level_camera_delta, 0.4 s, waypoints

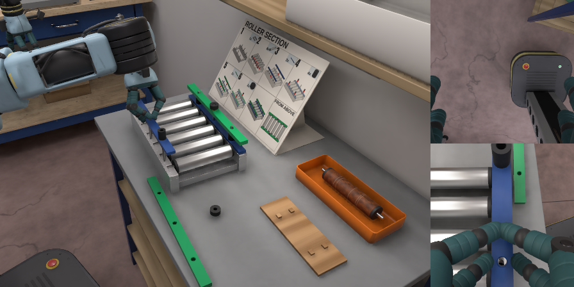R -175 537 854, 22 86 -46, -90 0 -44, 0, tips 19 -6 126, 19 4 125, -19 15 130, -19 -16 131. L -612 489 1150, 0 100 0, 71 0 -71, 112, tips 19 66 131, 19 -66 131, -19 -66 131, -19 66 131. Base. Camera 1482, 0 59 81, 100 0 0

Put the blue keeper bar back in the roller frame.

R497500508501500500500t500520487i500470476m500457465r500544464 L500500499 B500500500
